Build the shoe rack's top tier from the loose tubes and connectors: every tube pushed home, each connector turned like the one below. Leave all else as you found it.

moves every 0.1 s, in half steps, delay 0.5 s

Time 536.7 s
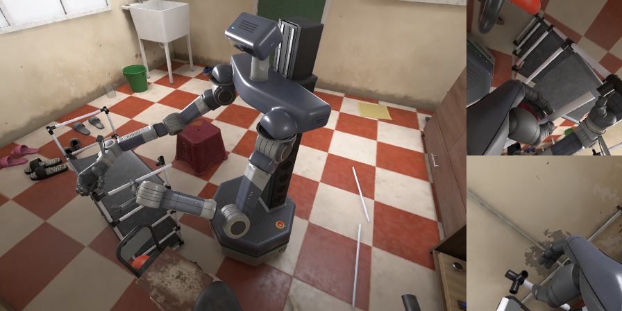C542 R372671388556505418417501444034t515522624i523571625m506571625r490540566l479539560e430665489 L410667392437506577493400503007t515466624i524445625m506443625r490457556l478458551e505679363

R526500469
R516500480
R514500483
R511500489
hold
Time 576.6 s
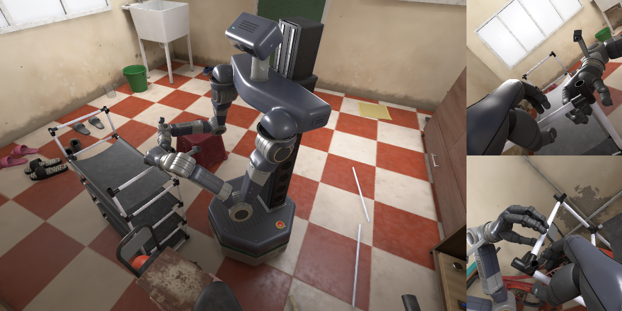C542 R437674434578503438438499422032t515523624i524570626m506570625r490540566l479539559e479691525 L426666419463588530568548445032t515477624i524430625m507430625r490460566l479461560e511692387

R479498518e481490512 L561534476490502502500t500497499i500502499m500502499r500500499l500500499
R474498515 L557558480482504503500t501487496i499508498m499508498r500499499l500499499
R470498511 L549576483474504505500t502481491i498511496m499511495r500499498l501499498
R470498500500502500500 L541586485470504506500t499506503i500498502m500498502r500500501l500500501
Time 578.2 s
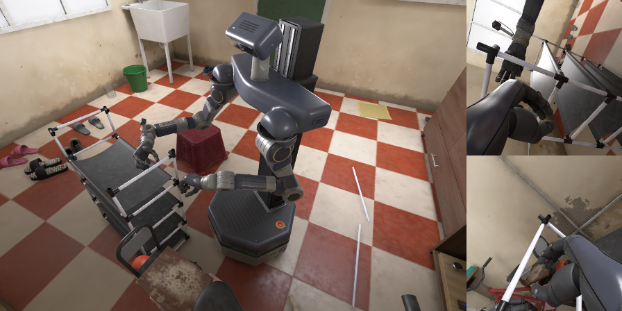C542 R415673427575503434434500425034t515523624i524571626m506571625r490540566l479539559e458683525 L452702411446582481568530433007t515464624i523443626m506442625r490460566l478461559e565692412

R468496461 L508468553470508515500e515484526
R468496461502504499500 L501464554468504518500e515480541
R471496462500506500500 L496460552469502520500e512480547
R471496462500506500500 L492458547470502522500e508478549
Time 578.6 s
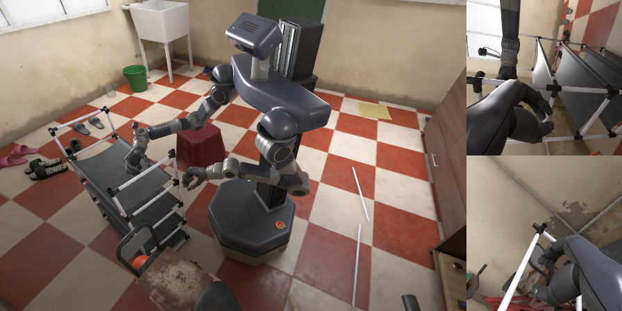C542 R408673419573502432432501427034t515523624i524571626m506571625r490540566l479539559e450681520 L453702422441571462568520430007t515464625i523443626m506442625r490460566l478461559e574688415

R471496462502504499500 L488458542469500520500
R471496462502504499500 L486458534469498520500e493488535
R468498461 L487456525469498520500e483508505
R468496461500506500500 L489454515471498523500e480522483
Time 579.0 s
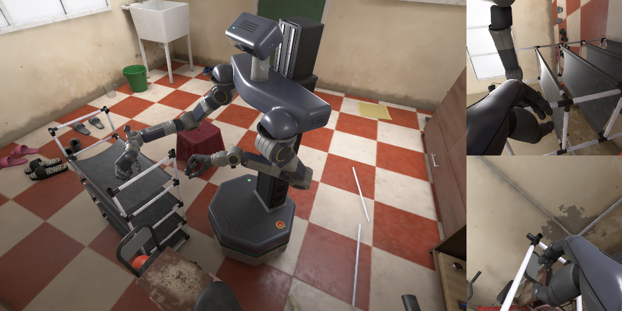C542 R401672410571503429429502429034t515523624i524571626m506571625r490540566l479539559e443678514 L453694433432553450563509423007t515464625i523443626m506442625r490460566l478461559e577685421

R470496461502506499500 L492450508477498527500e478528468
R471496462502506499500 L496446502481500532500e477530457
R471496462 L498444496481500532500
R479496472500504500500 L498458496486498523500
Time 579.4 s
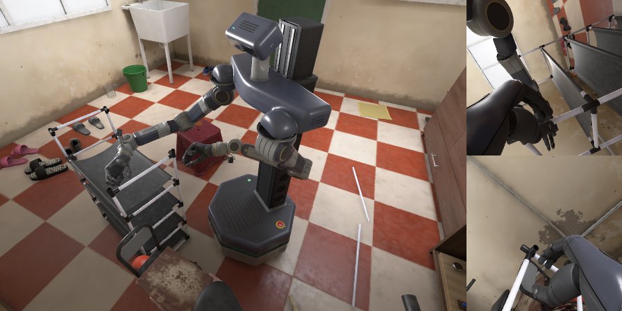C542 R394672402569503427427503431034t515523624i524571626m506571625r490540566l479539559e438674508 L450684442426530440563500422007t515464625i523443626m506442625r490460566l478461559e577680431

R492498486 L502480499494498511500
hold
L502500499
hold
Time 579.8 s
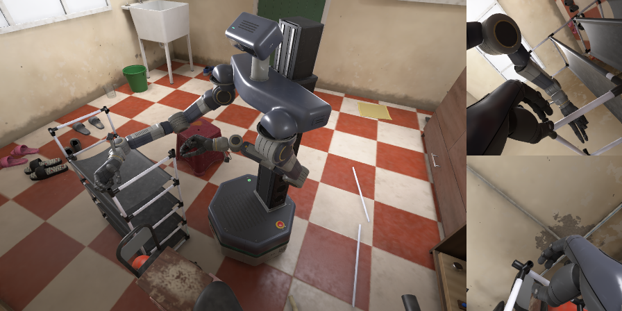C542 R387671394567503425425504434034t515523624i524571626m506571625r490540566l479539559e433670499 L448674443423507436564500423007t515464625i523443626m506442625r490460566l478461559e573686425

hold
hold
L501500497
hold
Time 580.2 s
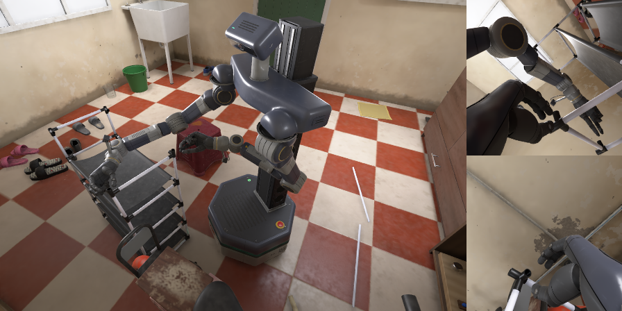C542 R384671390565503424424504435034t515523624i524571626m506571625r490540566l479539559e431668495 L448668443424495436564502424007t515464625i523443626m506442625r490460566l478461559e570689420

hold
R507498495
R526500474e503504501 L498500496503500497500
R546500454501502502500e508512499 L493498490507500495500
R541500459 L493496488507500495500
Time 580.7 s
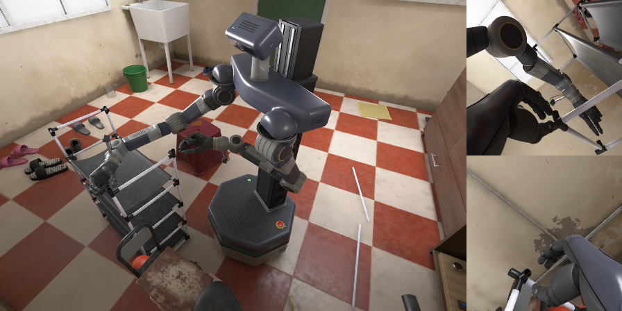C542 R384671390565503424424504435034t515523624i524571626m506571625r490540566l479539559e431668495 L448668442424495436565501424007t515464625i523443626m506442625r490460566l478461559e569689420

R526498474501500502500 L494498487507500495500
R517500484 L493498488507502495500
R513500486 L493496490507502495500
R509500490 L497498493
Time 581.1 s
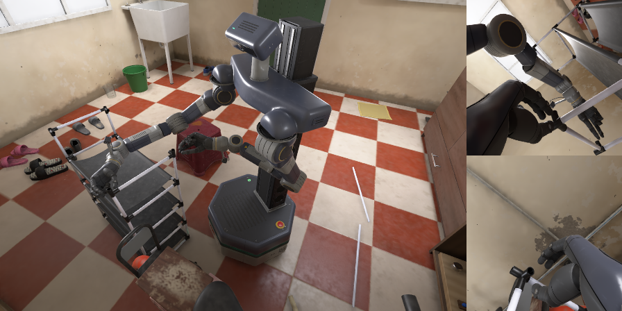C542 R388671387565503424424504435034t515523624i524571626m506571625r490540566l479539559e431668495 L447668442424497436564502424007t515464625i523443626m506442625r490460566l478461559e570689421

L501498497502500499500
hold
hold
hold
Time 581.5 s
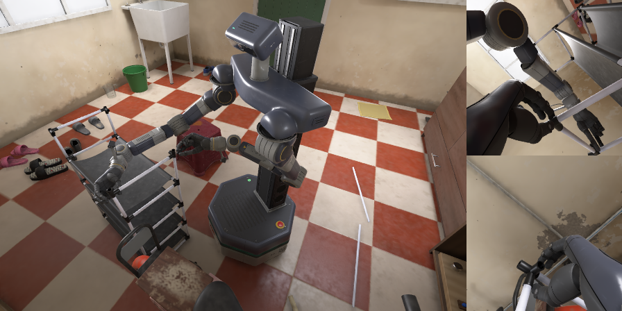C542 R393671381565504424424503435034t515523624i524571626m506571625r490540566l479539559e433670494 L445668439423503436564503423007t515464625i523443626m506442625r490460566l478461559e571687426

hold
L503500501
hold
hold
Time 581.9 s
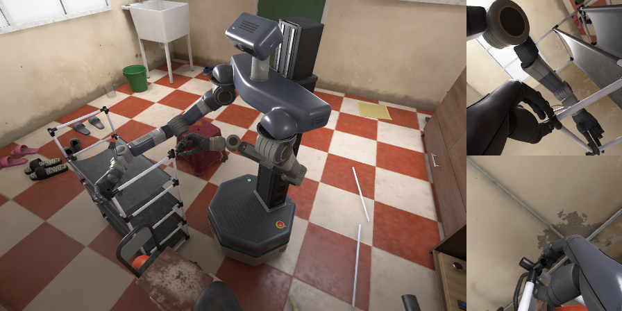C542 R394672380565504424424503435034t515523624i524571626m506571625r490540566l479539559e433670493 L445668438423505436564503423007t515464625i523443626m506442625r490460566l478461559e571686427

hold
hold
Rt500509500i500490500m500492500
Rt500512500i500486500m500488500
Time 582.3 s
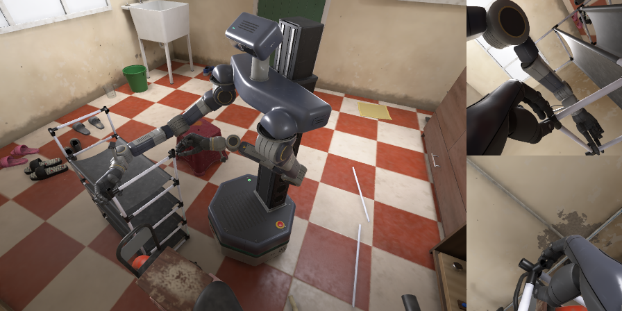C542 R394671380565504424424503435034t515523624i524571626m506571625r490540566l479539559e433670493 L445668439423505436564503423007t515464625i523443626m506442625r490460566l478461559e571686427

Rt500512500m500488500
Rt500504500m500495500
Rt500502500
Rt501506498i499494498m500498499r500500499
Rt502513495i498492497m500495497r500500497l500500497
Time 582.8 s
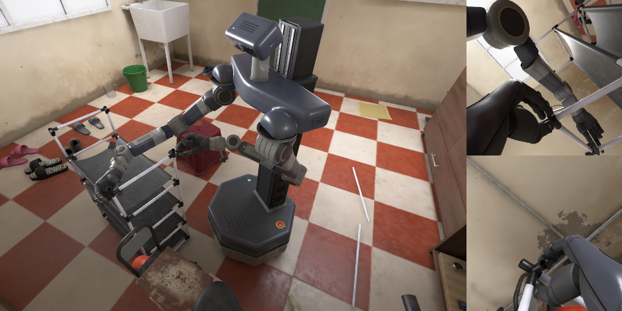C542 R394671380565504424424503435031t515524624i524570626m506570625r490540566l479539559e433670493 L445668439423505436564503423007t515464625i523443626m506442625r490460566l478461559e571686427

Rt502515495i498491497m500494497
Rt502512496r500500497l501500497
Rt502510497m500497499r500500497l501501498
Rl501501498
Rr500500497l500500498
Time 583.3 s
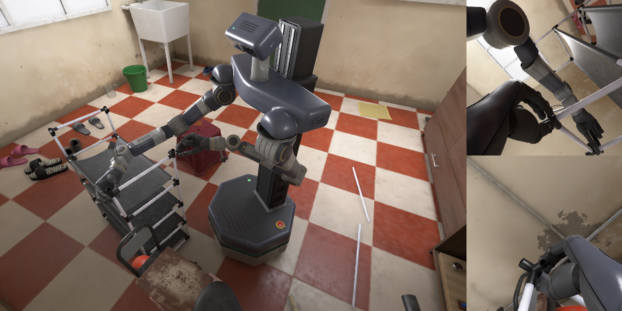C542 R394671380565504424424503435012t515532625i524559626m506560625r490540566l479539559e433670493 L445668439423505436564503423007t515464625i523443626m506442625r490460566l478461559e571686427

Rr500500497l500500498
hold
Rt502509497r500501497l500501498
hold
Ri499493498m499498500l500501498
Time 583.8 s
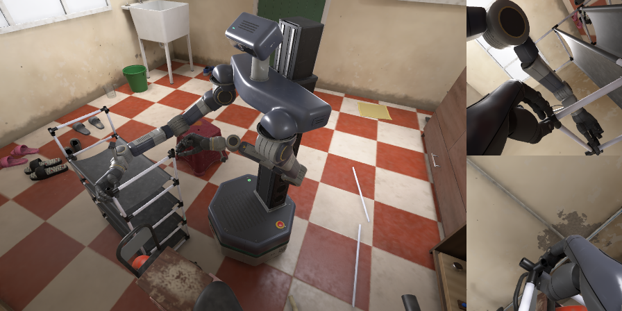C542 R394672380565504424424503435007t515535624i524558626m507557624r490540562l479540556e433670493 L445668439423505436564503423007t515464625i523443626m506442625r490460566l478461559e571686427

Rr500501499
Rl500501499
R503498501r499502499
Rt501508498 L499498498
R503498503 L498498496
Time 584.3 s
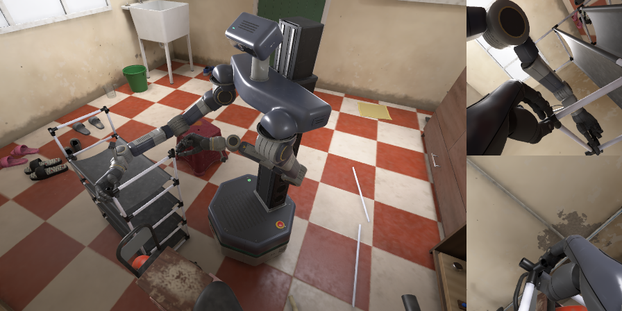C542 R394672380565504424424503435008t515534624i524557626m507557624r490541557l478541552e433670493 L445668439423505436564503423007t515464625i523443626m506442625r490460566l478461559e571686427

R503498503m500499499 L498500494
R503498503i499494498 L498500494
R503498503t502508498 L498498494
R505498502t502507498 L498498494
R506498504i498492497m500497499 L497500493
Rt501507498i498491497 L496500491
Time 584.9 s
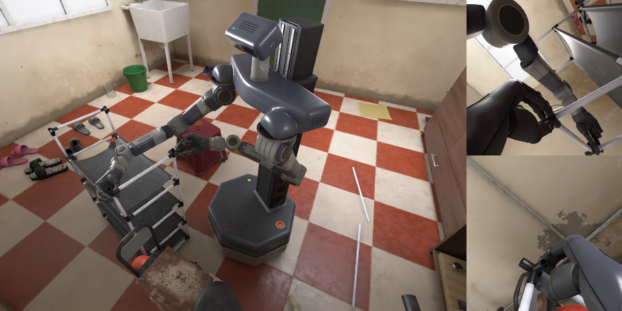C542 R394671381565504424424503435008t515534624i524557626m506557625r490543556l478542551e433671494 L445668438423505436564503423007t515464625i523443626m506442625r490460566l478461559e571686428

R506498504t501508498i497489496m500495498 L495500489
R506498504t501508498i497488496m500494497 L495500489m500498502
R507498506 L494500487m500497503
Rt502506498i498489496 L494500487
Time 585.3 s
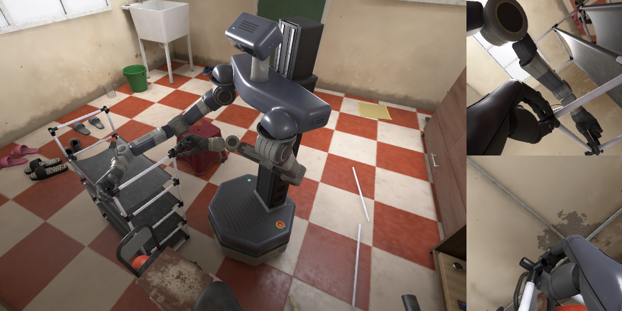C542 R394672381565504424424503436008t515536624i525559626m506558625r490543556l478542551e434671494 L444668438423505436564503423007t515464625i523443626m506443624r490460566l478461559e570686428

Rt502505498 Lm500496504
hold
Rt501504499 Lm501495504
Rt501506498i497485495m499492496
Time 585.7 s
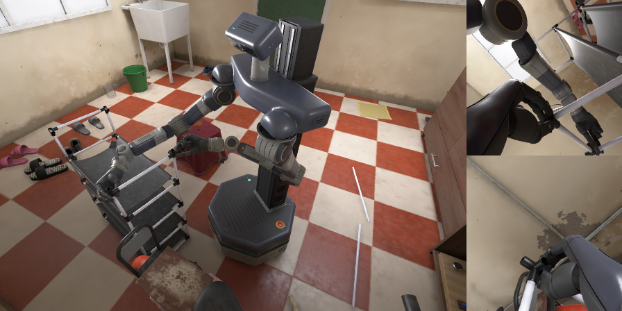C542 R394671381564504424423503436007t515537623i524560627m506559625r490543556l478542551e434671495 L443668437423505437563503423006t515464625i523443626m506444623r490460566l478461559e570686428

Rt502507498m499491496
Lm501495503
Lm500495503
hold
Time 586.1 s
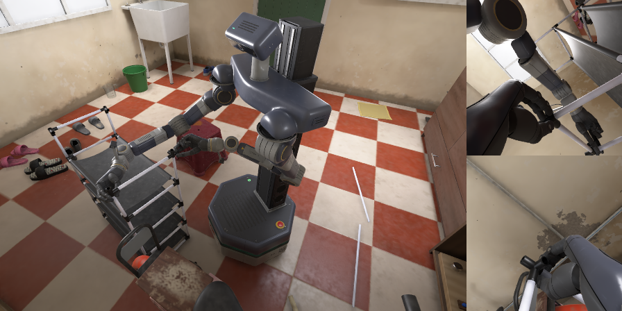C542 R394672381564504423423504436008t515538623i524561627m507560625r490543556l478542551e434671495 L443668437423505437563503423006t515464625i523443626m506444624r490460566l478461559e570686428

R509498505 L496502486
R510498509 L494500485m500496503
R512498508t502506498i498486495 L493500483
R512498508i498487496 L493500483
Rt501505499
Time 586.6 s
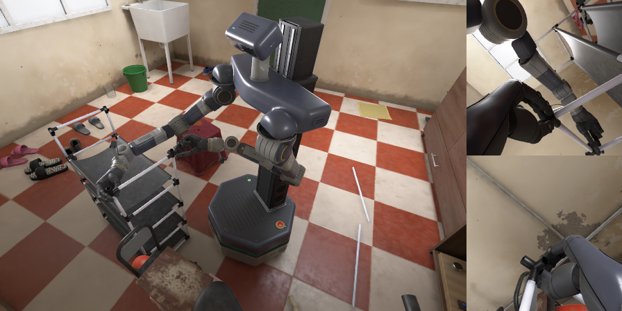C542 R394671381564504423423503436007t515538623i524561626m506559625r490543556l478542551e434671495 L443667437422505437563503422007t515464625i523443626m507443625r490460566l478461559e570686428

R510498509 L492500482e493498509
R512498508t501504499 L491500480
R512498508t502503499m500492497
Rt501501499i498487496
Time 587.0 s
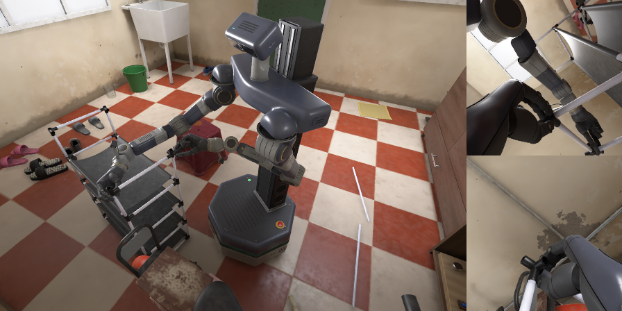C542 R395671382564504423423503436007t515538623i524561627m506560625r490543556l478542551e434672496 L443667437422505437563503422007t515464625i523443626m506442625r490460566l478461559e569686428

Rt501503498i498488496m500493497
Rt501503499
Rt501504499i498486496
Rt501507498i497482495m499488495 Lm500497503
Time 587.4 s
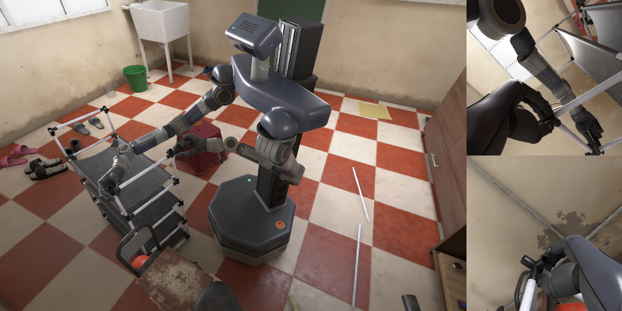C542 R395671383564504423423503436008t515539623i524563627m506561626r490543556l478542551e435672497 L442667437422505438563504422007t515464625i523443626m506442625r490460566l478461559e569686428

R509498505t501509497i497481494m499486494
R511498506t501507497i497482494 L494500481
R512498508t501505498i497483495m499487495 L491500480m501496503
R515498509m499489496
R515498509 L492502477
R515498509 L492502475
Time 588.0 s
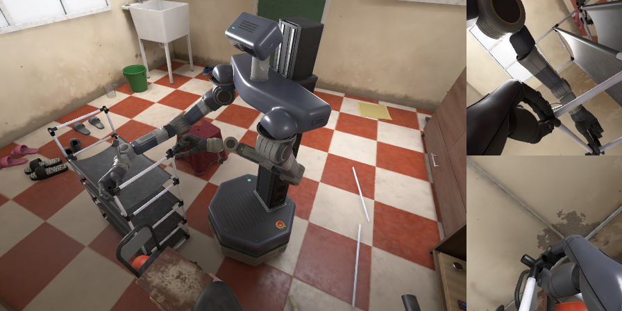C542 R396672383564504423423504436008t515542622i525565628m507564627r490543556l478542551e435672497 L442667437422505438563504422007t515464625i523443626m506442625r490460566l478461559e569686428

R515498509i497482495
Rt501503499 Lm500494505
R502498499500500500500 L502500499500500500500i501499500m500493505
R501498497500498500500i496481495
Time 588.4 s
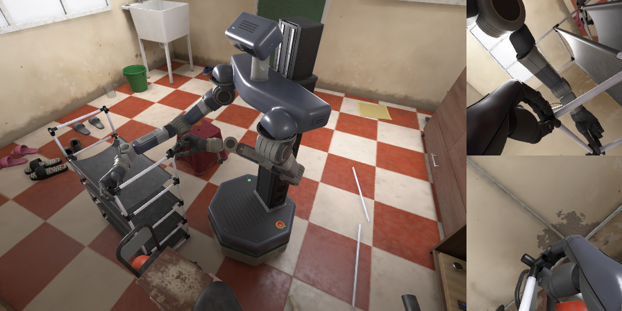C542 R396672384564504423423504436008t515543622i526567628m506565627r490543556l478542551e435673498 L442667437422504438562504422006t515464625i523443626m507443624r490460566l478461559e569686428

Rt501505498i497486496m500490496 Lm500494504
Rt502508497m500493496 Lm500497502
Rm500493497
Lm500499501
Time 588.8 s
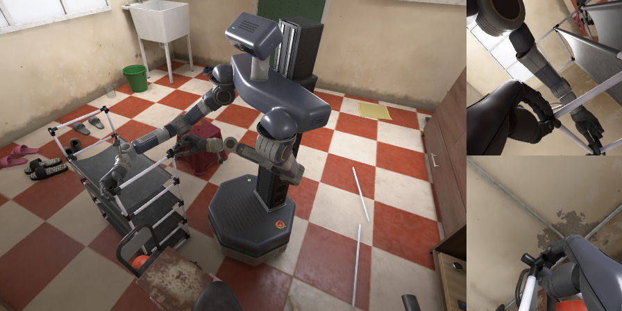C542 R396672384564504423423504436008t515543621i526567628m506566628r490543556l478542551e435673498 L442667437421504438562504422006t515464625i523443626m506444624r490460566l478461559e569686428

R507498501t501505498i498492498m499495498 L499500494m499500500
R506498499t500501500i499498500m500498500 L500500496m500501500
R504498498t500499500i500501500m500501500 L504500498m500501499
R501498497t500497500i500502499m500502499 L505500502m500501499
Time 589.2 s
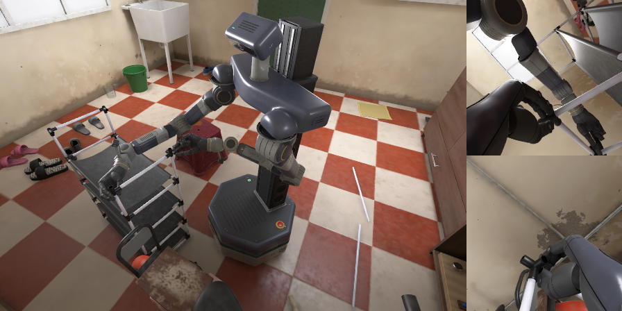C542 R396672384564504423423504436008t515541622i526564627m507563626r490543556l478542551e435672497 L442667438421504439561504421009t515464625i524442626m507438628r490460566l478461559e569686428

R501498497t500496500i500503499m500503499 L507500506m500501499
R499498498t500494500i499506499m500505499r500500501l500500501 L508500509m500502499
R498498496t501486502i499509499m500507500r500500503l501498503 L508498509
Rt501487502i499505499r500499503l501497504 L508498509m500501499
R500498496i499501499m499502499r500498507l501497504 L508500509
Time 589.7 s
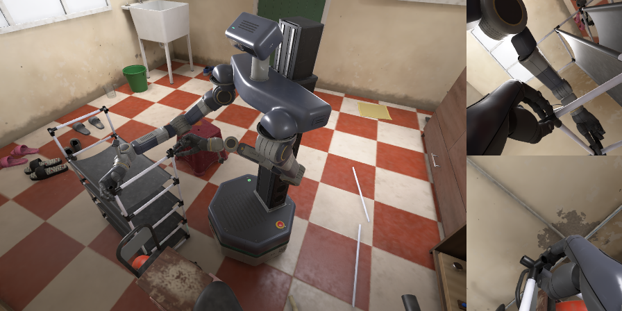C542 R396672383565504424424504436010t515539623i525565628m507564627r490543556l478542551e435673497 L443667438421504438562504422008t515464625i524442626m506440627r490460566l478461559e570686428

R498498496r500499504l500499505 L508500508
Rr500500504 L507498506
Rt500499500i500499500r500500502l500501503
Rt500499500r500500502l501500502
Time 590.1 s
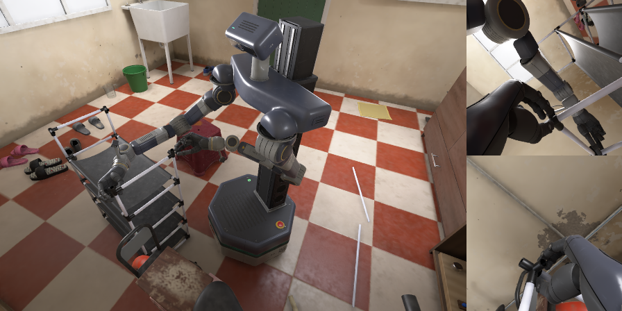C542 R396671383565504424424504436026t515530623i525572626m507570626r490542558l478541553e435672497 L444667439422505438562504422008t515464625i524442626m506442626r490460566l478461559e570686428

Rr500500502
Rt500499500r500500502 L502500499
R501500502r500499501
R497502508t501499500 L503500501
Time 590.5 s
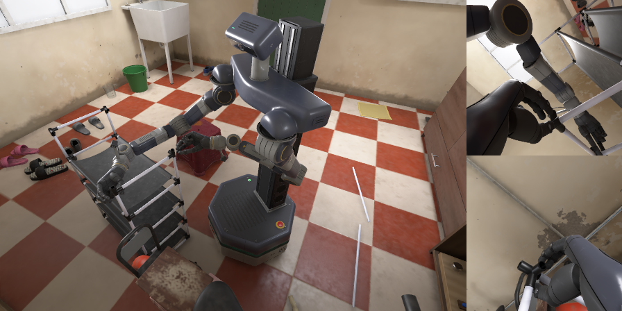C542 R395671382565504424424504436033t515523624i524572626m506571625r490541563l478539558e434672496 L445667441422505438562504422008t515464625i524442626m506442625r490460566l478461559e571685428

R491504519
R483500531 L503498501
R476494541501500502500t500501500 L503498501
R481486543505498502500
R492478543512498503500 L503500501
R510466535523496508500e479462553
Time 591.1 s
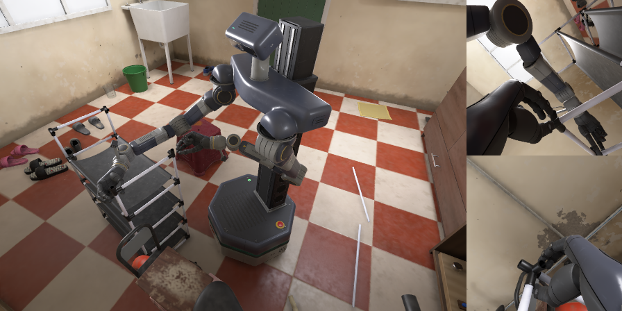C542 R395672383565504424424504436034t515522624i524571626m506571625r490540566l479539560e434672496 L445667441422505438562504422008t515464625i524442626m506442625r490460566l478461559e571685428

R527456528532494513500e471444558 L504498500
R542454521536494513500e469434555 L504498500
R550452516535494511500e468424548
R553450512535494511500 L503500501
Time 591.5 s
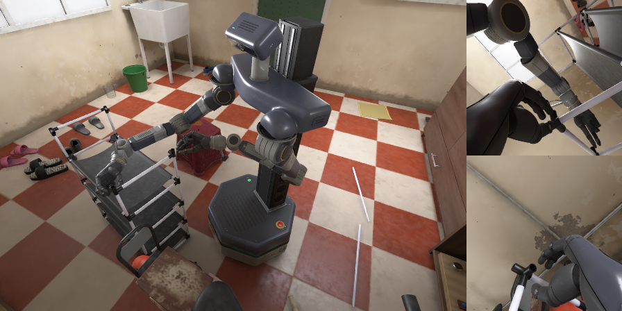C542 R390671391565505424424504435033t515523624i524571626m506571625r490540566l479539560e434671500 L445667441422505438562504422008t515464625i524442626m506442625r490460566l478461559e571685428

R553452512535494511500
R554452514535494511500
R554452514535494511500 L504498500
R553452512535494511500e483392501
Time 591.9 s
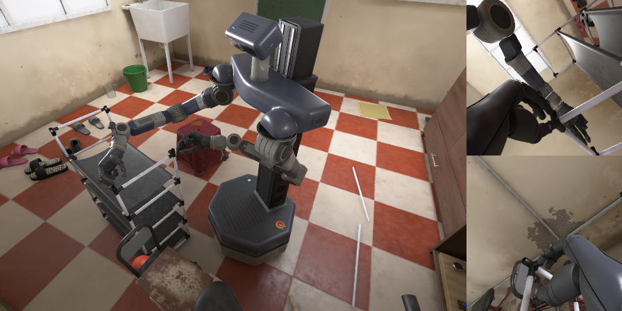C542 R394665397566523428425511435033t515523624i524571626m506571625r490540566l479539560e429661512 L445667442422504438562503422008t515464625i524442626m506442625r490460566l478461559e571685427

R555452511535494511500e489394489 Le502496504
R555452511535494511500e495402483 L503498501
R553452512535494511500
R555454511535494511500 L503502501
